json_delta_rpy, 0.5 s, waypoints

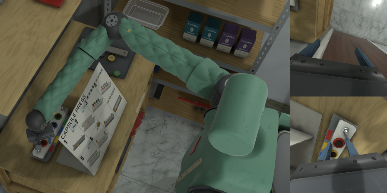R 786 -62 57, 0 0 -100, 82 57 0, 44. L 887 233 209, 0 0 -100, 0 100 0, 110. Base. Camera 287 568 1635, 7 -54 -84, -96 -27 10

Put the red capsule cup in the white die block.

{"right": {"position": {"x": 0.6, "y": -8.7, "z": 15.2}, "rotation": {"roll": 0.0, "pitch": 0.1, "yaw": -2.0}}, "left": {"position": {"x": 0.7, "y": 0.1, "z": -0.8}, "rotation": {"roll": 0.1, "pitch": 0.0, "yaw": 0.0}}}
